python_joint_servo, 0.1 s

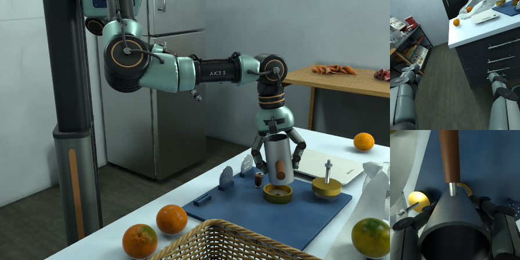R joints -6 40 98 34 -82 -157, 425 -455 100, 14 -8 -99, -94 29 -16, 52, tips 0 -36 145, 12 33 146, -12 32 146. L joints -33 41 98 122 -31 -33, 393 301 114, 68 -59 -44, -73 -58 -36, 126, tips 0 75 145, 12 -74 147, -12 -74 147. Torso joints 931. Base. Camera 91 -1343 510, 14 94 -33, 99 -15 -1
right.servo_j([-0.104, 0.700, 1.709, 0.597, -1.436, -2.746])
right.gripper.move(0.052)
right.move_thumb(0.000, -0.036, 0.145)
right.move_index(0.012, 0.033, 0.146)
right.move_middle(-0.012, 0.032, 0.146)
left.servo_j([-0.585, 0.718, 1.716, 2.123, -0.538, -0.580])
left.gripper.move(0.126)
left.move_thumb(0.000, 0.075, 0.145)
left.move_index(0.012, -0.074, 0.147)
left.move_middle(-0.012, -0.074, 0.147)
torso.move(0.931)
base.move(0.000, 0.000, 0.000)

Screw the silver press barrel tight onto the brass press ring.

right.servo_j([-0.106, 0.677, 1.706, 0.572, -1.434, -2.769])
right.gripper.move(0.037)
right.move_thumb(0.000, -0.003, 0.134)
right.move_index(0.012, 0.004, 0.137)
right.move_middle(-0.012, 0.004, 0.137)
left.servo_j([-0.585, 0.718, 1.716, 2.125, -0.538, -0.582])
